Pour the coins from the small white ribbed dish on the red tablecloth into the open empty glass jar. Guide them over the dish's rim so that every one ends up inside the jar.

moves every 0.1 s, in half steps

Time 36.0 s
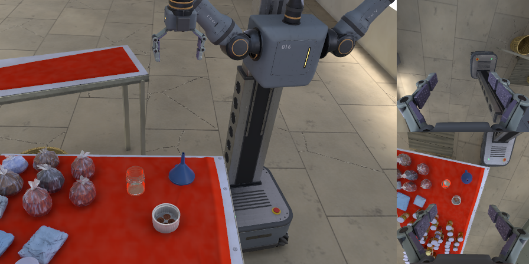C537 R493615487500600500597500523106e489587563 L697645523500600500403500477106e690576604

R501498502 L501498502
R501504502 L501504502
R501516502e502518499 L501518502e499518498
R500536504e500538500 L501538502e502538499
R500554504e498556501 L500556504e502554499
R500566504e494564501 L500566504e506560499
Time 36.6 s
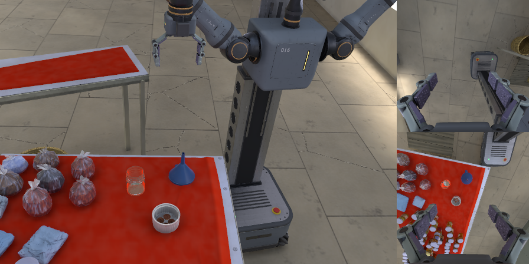C537 R493620487500600500597500523106e489592563 L697650523500600500403500477106e691580603

R501562502e496560500 L499562503e504558498
R501558502e499556498 L501556502e501556497
R501546502e506550499 L501546502e495552498
R502534504e511540499 L502534504e493544499
hold
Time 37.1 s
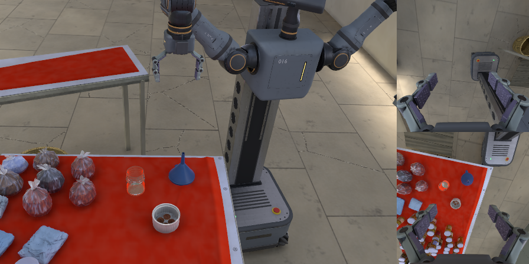C537 R493631487500600500597500523106e488604563 L697661523500600500403500477106e691592603

hold
L501500502
hold
hold
R502506495496492502500
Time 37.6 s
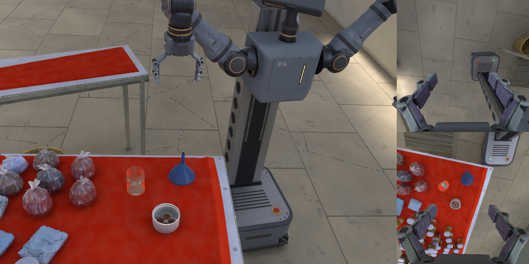C537 R493633487500600500597500523106e489605563 L697662523500600500403500477106e690593603

R502514486494482505500
R506530471487466510500
R509546458484450517500
R513560449482438522500
R515566444482430526500
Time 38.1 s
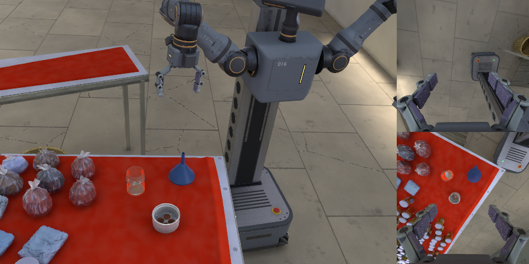C537 R494639481493599491589510545106e487607563 L697662523500600500403500477106e690593603

R515570444481428529500
R515572444482426533500
R517574448484426536500
R518576449485428538500
R517578452488428541500
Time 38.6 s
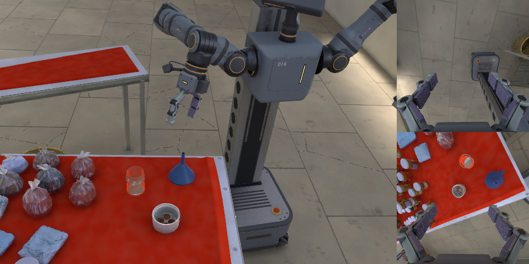C537 R498656468478593472545535582106e482614560 L697662523500600500403500477106e690593603

R515578453489430543500
R513578454493432545500
R512580456495434549500
R512582459496436553500
R511582462497438555500
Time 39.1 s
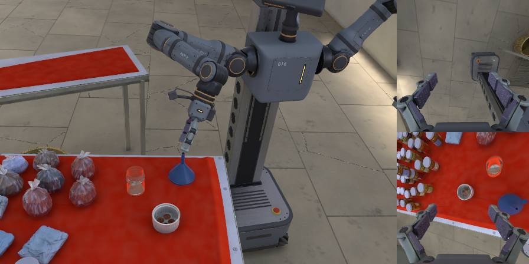C537 R500671460467584456495545589106e477627554 L697662523500600500403500477106e690593604

R507584463500440555500
R505584464501444557500
R502586466502446561500
R499584470503448563500
R495586471507450565500
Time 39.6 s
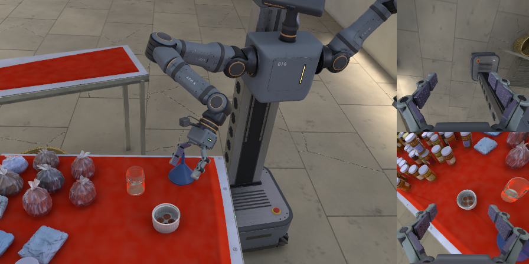C537 R501691451455566440440528575106e476635547 L697662523500600500403500477106e690593604

R493586472508454563500
R492586475508464554500
R493582477506472541500
R494566483504484527500
R495548489502490514500
